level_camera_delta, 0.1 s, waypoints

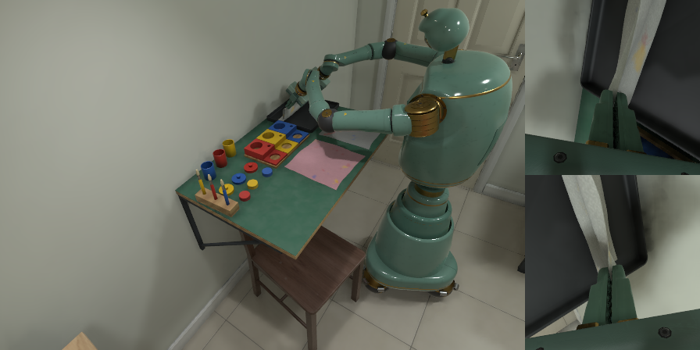R 166 742 1538, -48 79 37, -63 -61 48, 2. L 47 739 1385, -49 79 38, 62 62 -48, 2. Base. Camera 1782, -8 65 76, 99 12 0

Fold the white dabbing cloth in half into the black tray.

R510510490498501497498 L510510495498500497499 B500500500
